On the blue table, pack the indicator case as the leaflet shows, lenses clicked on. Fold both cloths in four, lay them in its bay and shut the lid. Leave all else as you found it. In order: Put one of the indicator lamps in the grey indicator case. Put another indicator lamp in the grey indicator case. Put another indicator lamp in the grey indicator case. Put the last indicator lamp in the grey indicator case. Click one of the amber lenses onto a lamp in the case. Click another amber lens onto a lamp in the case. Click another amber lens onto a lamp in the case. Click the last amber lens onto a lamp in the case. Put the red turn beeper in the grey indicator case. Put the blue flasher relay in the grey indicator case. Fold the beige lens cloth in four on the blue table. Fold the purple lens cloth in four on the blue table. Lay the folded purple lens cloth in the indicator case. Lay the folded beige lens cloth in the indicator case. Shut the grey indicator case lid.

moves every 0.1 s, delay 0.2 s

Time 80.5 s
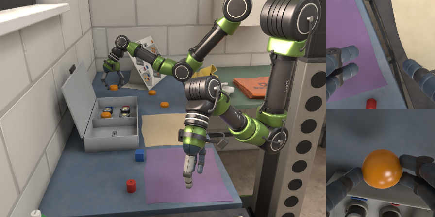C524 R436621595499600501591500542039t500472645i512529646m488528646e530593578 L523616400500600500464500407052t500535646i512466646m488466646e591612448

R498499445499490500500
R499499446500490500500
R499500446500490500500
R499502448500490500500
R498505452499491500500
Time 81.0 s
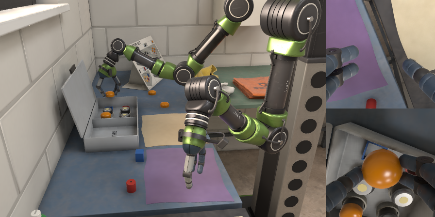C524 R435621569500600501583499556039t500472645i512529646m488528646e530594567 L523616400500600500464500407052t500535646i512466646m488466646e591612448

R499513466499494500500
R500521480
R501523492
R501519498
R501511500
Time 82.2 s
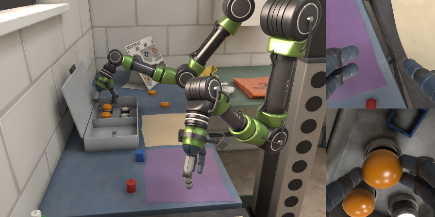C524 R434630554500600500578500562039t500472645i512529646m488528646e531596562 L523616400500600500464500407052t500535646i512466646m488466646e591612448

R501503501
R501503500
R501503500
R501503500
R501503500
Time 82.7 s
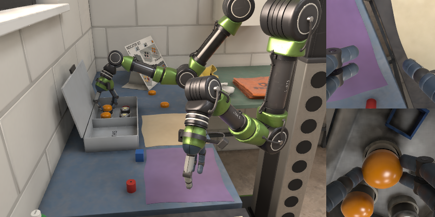C524 R434632555500600500578500562039t500472645i512529646m488528646e532596562 L523616400500600500464500407052t500535646i512466646m488466646e591612448

R501503500
R501503500
R501504500
R501505500
hold
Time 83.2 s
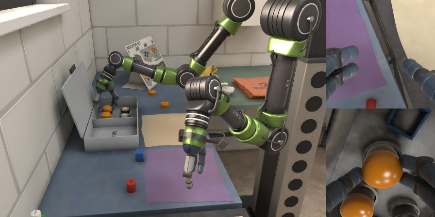C524 R434633555500600500578500562039t500472645i512529646m488528646e532596562 L523616400500600500464500407052t500535646i512466646m488466646e591612448

R501500500
hold
hold
R501500500
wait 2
R501502500t500526490i500477493m500476492
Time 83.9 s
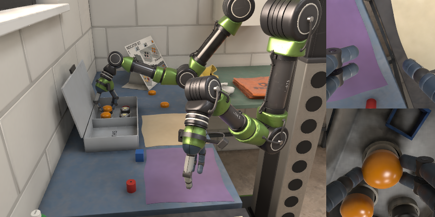C524 R434632555500600500578500562039t500472645i512529646m488528646e532596562 L523616400500600500464500407052t500535646i512466646m488466646e590612448

R501504500t500528490i500476493m500475492
R501506500i500475492
R501507500
R501508500
R501509500
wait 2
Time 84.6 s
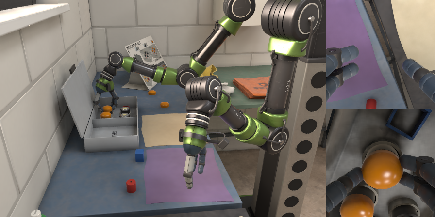C524 R434633555500600500578500562039t500472645i512529646m488528646e532596562 L523616400500600500464500407052t500535646i512466646m488466646e591612448

R501509501
hold
R502510501t500529488i500476493m500476493
R501509500
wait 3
R502506501
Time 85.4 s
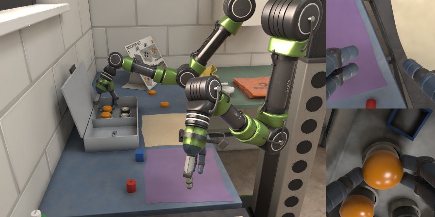C524 R434633555500600501578500562039t500473644i512529646m488528646e532596562 L523616400500600500464500407052t500535646i512466646m488466646e590612448

R502504501
R502501501
R502499500
R502497500
R501496500
R501495500
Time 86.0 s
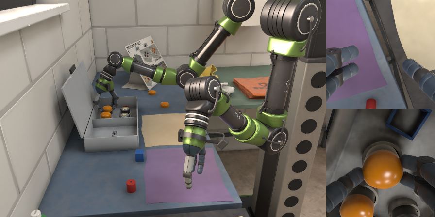C524 R434633555500600500578499562039t500473644i512530646m488528646e532596562 L523616400500600500464500407052t500535646i512466646m488466646e590612448

R501494500
hold
hold
hold
R501500501
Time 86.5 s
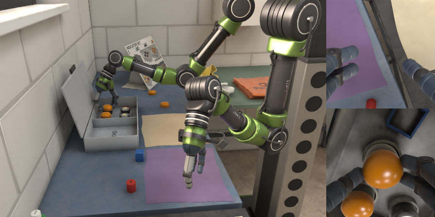C524 R434631555500600500578500562039t500473644i512530646m488529647e532596562 L523616400500600500464500407052t500535646i512466646m488466646e590612448

R501502501
R501503500
R501503500
hold
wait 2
Rt500521493i500481495m500481495
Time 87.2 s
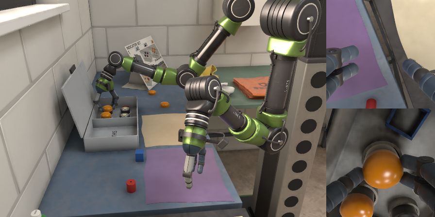C524 R434633555500600500578500562039t500473644i512530646m488529647e532596562 L523616400500600500464500407052t500535646i512466646m488466646e591612448

Rt500507498i500493499m500493499
Rt500499500i500501500m500501500
Rt500498500i500502500m500502500
Rt500497500i500503500m500503500
Rt500497500i500504500m500504500
Rt500497500
Ri500501500
Rt500498500
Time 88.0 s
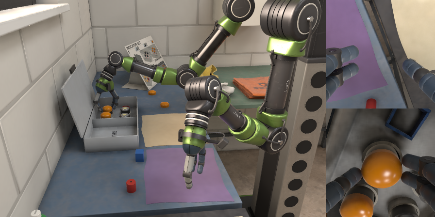C524 R434633555500600500578500562049t500468644i512535647m488533647e532596562 L523616400500600500464500407052t500535646i512466646m488466646e591612448

Rt500498501
Rt500498501
Rt500498501
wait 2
R501490500
R501481500
R503470503
R507466509500502500500
R514473521500506500500
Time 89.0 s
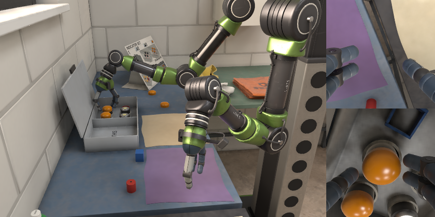C524 R434630555500600500578500562052t500465646i512534647m488534647e532596562 L523616400500600500464500407052t500535646i512466646m488466646e591612448

R522485532500510500500
R528495540500513500500
R530499543500514500500
R530500544500514500500
R529500543500514500500
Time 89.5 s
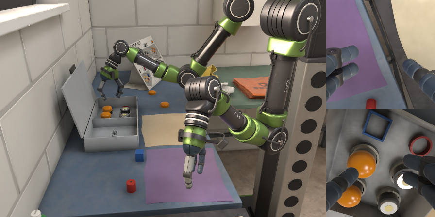C524 R442620567499600500585500552052t500465646i512534647m488534647e537599566 L523616400500600500464500407052t500535646i512466646m488466646e591612448

R529500543500514500500
R530500544501514499500
R530501544501514499500
R530500544500514499500
R530500543500514500500
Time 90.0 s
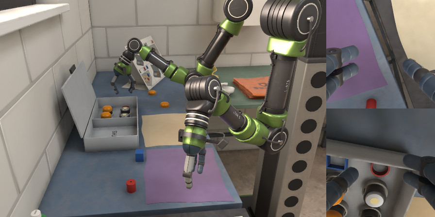C524 R453621584499600500594501535052t500465646i512534647m488534647e545603570 L523616400500600500464500407052t500535646i512466646m488466646e590612448

R530500544500514500500
R530500543501513500500
R530500544501513500500
R530501543500511500500
R529501544500509500500
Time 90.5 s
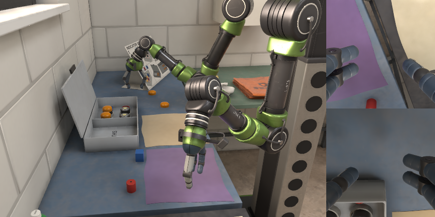C524 R468621605499600500599501512052t500465646i512534647m488534647e555606575 L523616400500600500464500407052t500535646i512466646m488466646e590612448

R529501544500508499500
R529502544501507499500
R528505541501507500500
R525509536501506500500
R517518524500504500500
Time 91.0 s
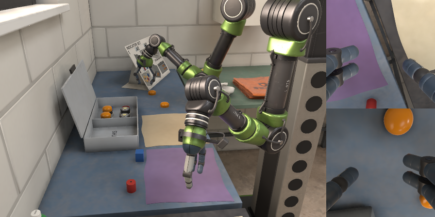C524 R479622623500600500600500499052t500465646i512534647m488534647e559607579 L523616400500600500464500407052t500535646i512466646m488466646e590612448

R509525512
R503525503
R502519501
R501511500
hold
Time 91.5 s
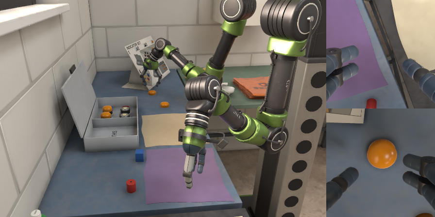C524 R486631633500600500600500494052t500465646i512534647m488534647e563608579 L523616400500600500464500407052t500535646i512466646m488466646e590612448

hold
hold
R501502499t500497500i500503500m500503500
R501504499
R501508500500501500500
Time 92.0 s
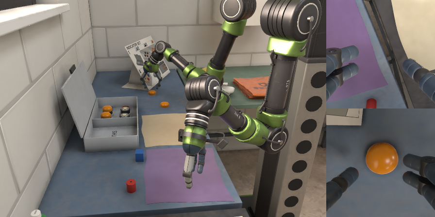C524 R486633633500600500600500494052t500465646i512534647m488534647e564608579 L523616400500600500464500407052t500535646i512466646m488466646e590612448

R501511500i500501500
R502513500
R502513499
R502512499
R501511500
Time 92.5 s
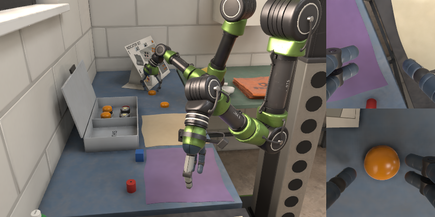C524 R486637633500600500600500493058t500462646i512537647m488537647e565608578 L523616400500600500464500407052t500535646i512466646m488466646e590612448

R501508500
R501505500
hold
hold
Rt500504500i500496500m500496500
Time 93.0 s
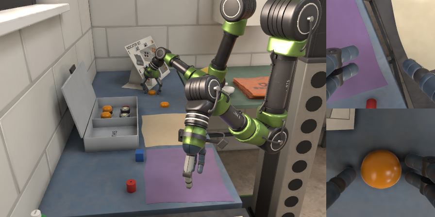C524 R486642633500600500600500493058t500462646i512537647m488537647e566609577 L523616400500600500464500407052t500535646i512466646m488466646e590612448

Rt500505500i500495500m500495500
Rt500505500i500495500
Rt500505500i500495500m500495500
Rt500505500i500495500m500495500
Rt500505500i500495500m500495500
Rt500505500i500495500m500495500
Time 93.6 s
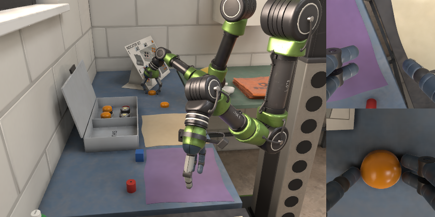C524 R486642633500600500600500493047t500468646i512531647m488532647e566609577 L523616400500600500464500407052t500535646i512466646m488466646e590612448

Rt500500499i500500499m500495500
Rt500505499i500497499m500497499
Rt500513496i500490498m500491498
Rt500521493i500484496m500485496
Rt500522492i500482495m500483495
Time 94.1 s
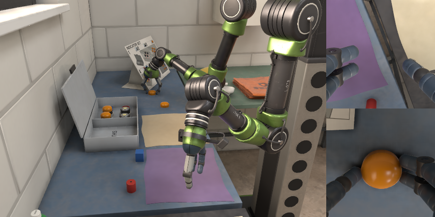C524 R486642633500600500600500493042t500470645i512530646m488529647e566609577 L523616400500600500464500407052t500535646i512466646m488466646e590612448

Rt500521493
Rt500520494m500482495
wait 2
R501490500
R501480500
R500464500
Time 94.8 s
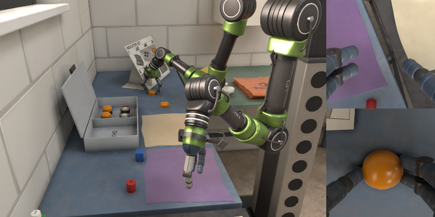C524 R486641633500600500600500493039t500473644i512529646m488529646e566609577 L523616400500600500464500407052t500535646i512466646m488466646e590612448

R500455498
R499453493500499499500
R497458486500498499500
R494473472500494499500
R490486459500491500500
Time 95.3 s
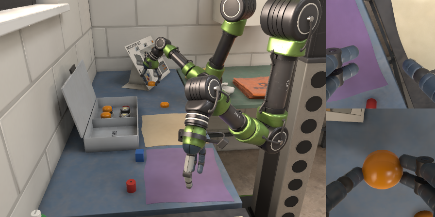C524 R486625632500600500600500494039t500473644i512529646m488529646e562608579 L523616400500600500464500407052t500535646i512466646m488466646e590612448

R488496451500489500500
R487499448500489500500
R487500447500489500500
R486500447499488500500
R485499448499487500500
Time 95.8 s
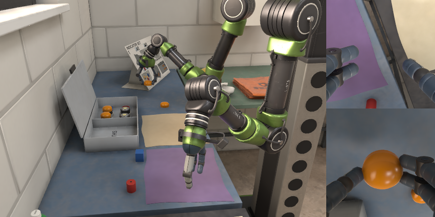C524 R480621611500600501600499509039t500473644i512529646m488529646e561608574 L523616400500600500464500407052t500535646i512466646m488466646e590612448

R485500448499485500500
R485500448499484500500
R485500448499484500500
R485499449500484500500
R484499449500484500500
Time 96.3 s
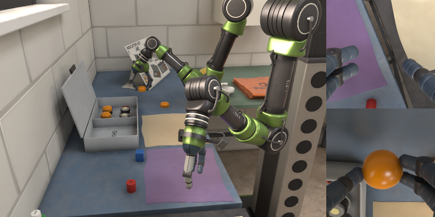C524 R474621590501600501596499529039t500473644i512529646m488529646e560609569 L523616400500600500464500407052t500535646i512466646m488466646e590612448

R484499448499484500500
R484499448499484501500
R485500449499484501500
R485500449499485500500
R485499449499485500500
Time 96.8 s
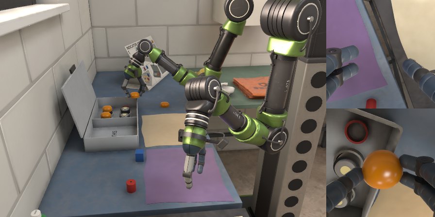C524 R465621565500600501584499554039t500473644i512529646m488529646e555607564 L523616400500600500464500407052t500535646i512466646m488466646e590612448

R484499449499484500500
R485502450500484500500
R486505454500485501500
R491513467499490501500
R495521482499495501500
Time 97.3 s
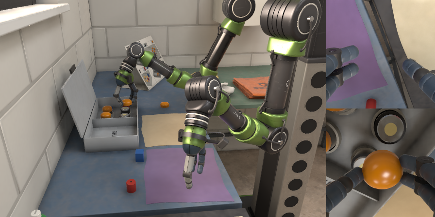C524 R458622543501600501569499572039t500473644i512529646m488529646e547605558 L523616400500600500464500407052t500535646i512466646m488466646e590612448

R499523494499498500500
R501519498
R501511500
R501505500
hold
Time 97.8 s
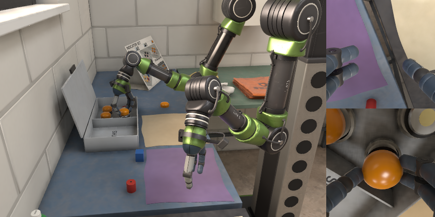C524 R457630538501600500566499576039t500473644i512529646m488529646e548605557 L523616400500600500464500407052t500535646i512466646m488466646e591612448

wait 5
R500499501
hold
hold
hold
hold
R502500500
Rt500519495i500481495
R503502500
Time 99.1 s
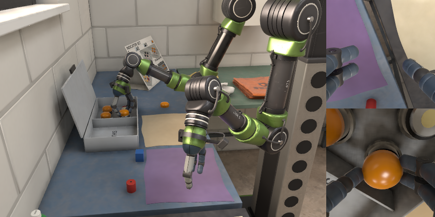C524 R457630538500600500566499576039t500473644i512529646m488529646e549605557 L523616400500600500464500407052t500535646i512466646m488466646e590612448

R502502501
R501503501
R501503501
R501503500
R501503500
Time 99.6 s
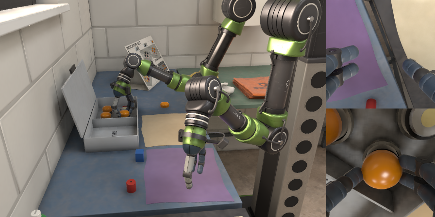C524 R457631538500600500566499576039t500472645i512529646m488528646e549605557 L523616400500600500464500407052t500535646i512466646m488466646e590612448

R501503500
R501503500
R501504500
R501505500
hold
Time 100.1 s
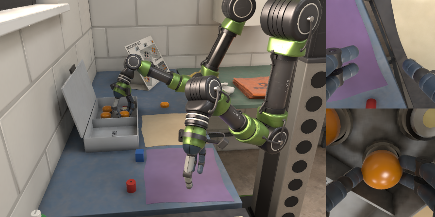C524 R457633538500600500566500575039t500472645i512528646m488528646e550606557 L523616400500600500464500407052t500535646i512466646m488466646e590612448

R501500500
hold
hold
R501500500
hold
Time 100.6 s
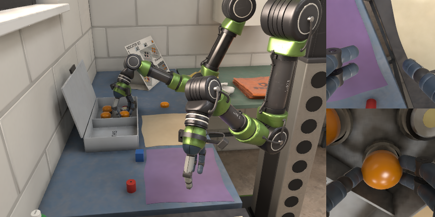C524 R457632538500600500566499575039t500472645i512528646m488528646e549606557 L523616400500600500464500407052t500535646i512466646m488466646e590612448

hold
R501501500t500526490i500478493m500478493
R501504500t500528489i500477492m500477492
R501506500
R501507501i500476492
R501507501
R501508501
hold
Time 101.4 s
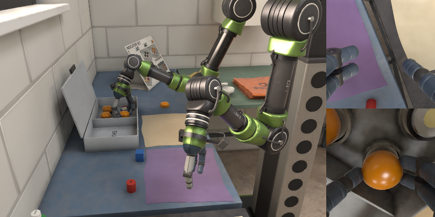C524 R457633538500600500566500576038t500473644i512528646m488528646e550605557 L523616400500600500464500407052t500535646i512466646m488466646e590612448

hold
R501508501
hold
Rt500528489i500477494m500477494
R501508501
hold
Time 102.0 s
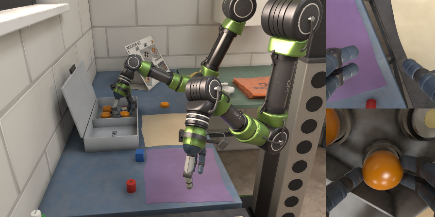C524 R457633538500600500566500576038t500473644i512529646m488529646e550606557 L523616400500600500464500407052t500535646i512466646m488466646e590612448

hold
R502505501
R502503501
R501501501
R501499501
R501497501
R501495501
R501494500
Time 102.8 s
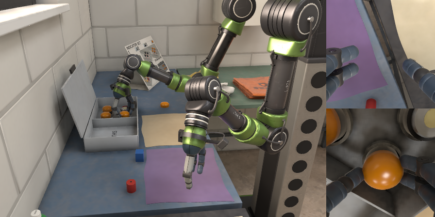C524 R457633538501600501566499576039t500473644i512529646m488529646e549606557 L523616400500600500464500407052t500535646i512466646m488466646e590612448

R501494500
hold
hold
hold
R501500500
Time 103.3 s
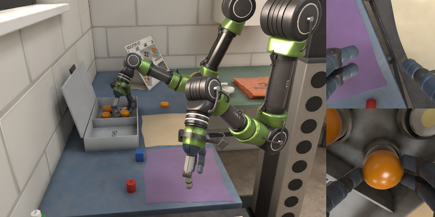C524 R457631538501600500566499576039t500473644i512530646m488529646e549605557 L523616400500600500464500407052t500535646i512466646m488466646e590612448

R501502500
R501503500
R501503501
R501502501
hold
R501500500
hold
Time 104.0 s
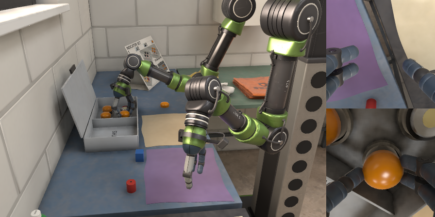C524 R457632538500600500566499576039t500473644i512530646m488529646e550606557 L523616400500600500464500407052t500535646i512466646m488466646e590612448

hold
Rt500514496i500487497m500487497
Rt500501500i500499500m500499500
Rt500499500i500501500m500501500
Rt500498500i500503500m500503500
Rt500497500i500504500m500504500
Rt500497500i500504500m500504500
Ri500502500
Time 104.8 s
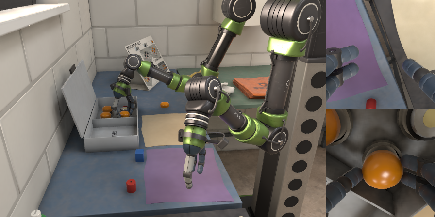C524 R457633538500600500566499576043t500471645i512532647m488531647e550606557 L523616400500600500464500407052t500535646i512466646m488466646e590612448

Rt500498500m500501500
Rt500497500
Rt500497501
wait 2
R501490500t500499500
R502480501
R504469504500501500500
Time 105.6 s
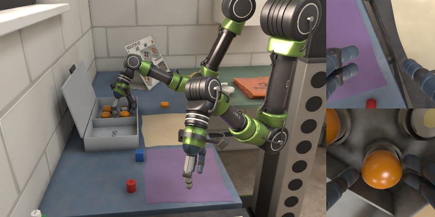C524 R457633538500600500566499576052t500465645i512534647m488534647e550606557 L523616400500600500464500407052t500535646i512466646m488466646e590612448

R509466509500503500500
R519474519500506500500
R529486529500509500500
R536496536500511500500
R538500538500512500500
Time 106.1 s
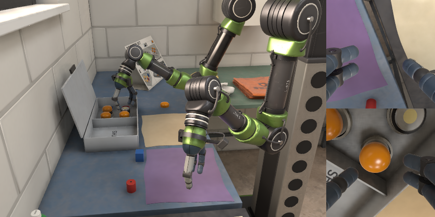C524 R460621541500600500568500573053t500464645i512534647m488534647e549605558 L523616400500600500464500407052t500535646i512466646m488466646e590612448

R538501539500512500500
R538501539501512500500
R539501539501512499500
R539501538501511499500
R538501538500511500500
